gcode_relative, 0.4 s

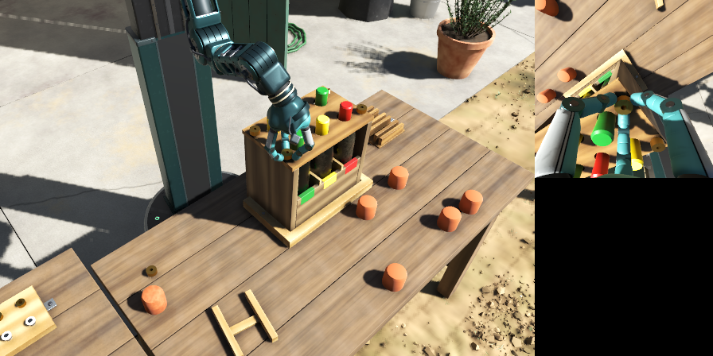R 540 39 293, 0 0 -100, -81 -59 0, 25, tips 0 -21 151, 17 10 151, -18 11 152. Base. Camera 1212 -408 1037, -60 35 -72, 51 86 0

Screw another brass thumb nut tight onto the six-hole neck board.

G91 G1 X-0.3 Y0.3 Z-0.3 A0.3 B-0.1 C40.4 S26.5
M100 (thumb) 0.0 -0.6 0.9
M100 (index) 2.1 1.4 1.4
M100 (middle) 1.4 0.1 0.2
